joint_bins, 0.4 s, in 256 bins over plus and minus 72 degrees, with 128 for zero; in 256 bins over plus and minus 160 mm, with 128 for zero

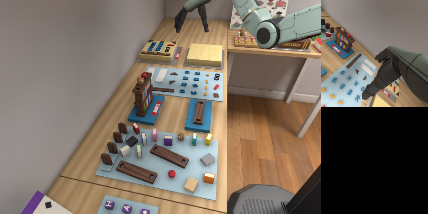R joints 59 49 74 32 -100 -47, 533 -528 311, 0 0 -100, 100 0 0, 115, tips 19 -13 148, 27 125 149, 5 126 150, -16 126 145. Torso joints 758. Camera 582 487 690, 9 -75 -66, -100 -9 -3

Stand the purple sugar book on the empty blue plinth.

128 128 128 128 128 128 212 128 128 128 124 128 128 129 86 114 128 89 122 128
